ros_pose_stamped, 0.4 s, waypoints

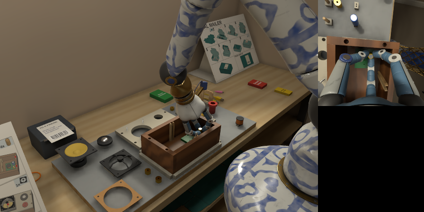R 427 -67 76, -8 -44 -89, -92 38 -10, 10, tips 0 -14 146, 11 6 146, -11 6 146. Base. Camera -30 545 584, 64 -60 -49, -68 -73 0
pose: {position: {x: 0.4273, y: -0.0667, z: 0.0761}, orientation: {x: 0.532, y: -0.815, z: 0.167, w: 0.159}}
gripper: {position: 0.0101}
thumb: {thumb_x: 0.0000, thumb_y: -0.0137, thumb_z: 0.1465}
index: {index_x: 0.0115, index_y: 0.0062, index_z: 0.1460}
middle: {middle_x: -0.0107, middle_y: 0.0063, middle_z: 0.1464}
base: {forward: 0.0000, left: 0.0000, turn_left: 0.000}

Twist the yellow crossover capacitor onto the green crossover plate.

pose: {position: {x: 0.4262, y: -0.0696, z: 0.0707}, orientation: {x: 0.539, y: -0.810, z: 0.171, w: 0.156}}
gripper: {position: 0.0000}
thumb: {thumb_x: 0.0000, thumb_y: -0.0066, thumb_z: 0.1432}
index: {index_x: 0.0041, index_y: 0.0016, index_z: 0.1425}
middle: {middle_x: -0.0031, middle_y: 0.0014, middle_z: 0.1422}
base: {forward: 0.0000, left: 0.0001, turn_left: 0.000}
